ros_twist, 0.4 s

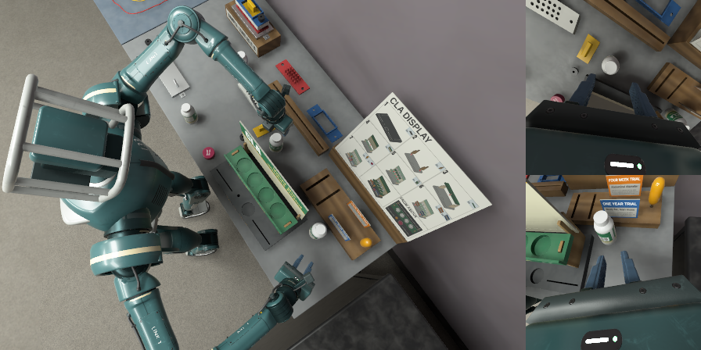R 510 -330 958, 56 47 -69, 65 -76 1, 28. L 518 129 1040, 13 10 -99, 61 -79 0, 62. Base. Camera 381 -306 2005, 5 27 -96, 98 -21 -1

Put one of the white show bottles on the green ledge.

right_twist: {linear: {x: 0.000, y: 0.000, z: 0.000}, angular: {x: 0.00, y: 0.00, z: 0.00}}
right_gripper: {position: 0.028}
left_twist: {linear: {x: 0.003, y: 0.008, z: -0.092}, angular: {x: -0.13, y: 0.11, z: 0.53}}
left_gripper: {position: 0.062}
cmd_vel: {linear: {x: 0.000, y: 0.000}, angular: {z: 0.000}}
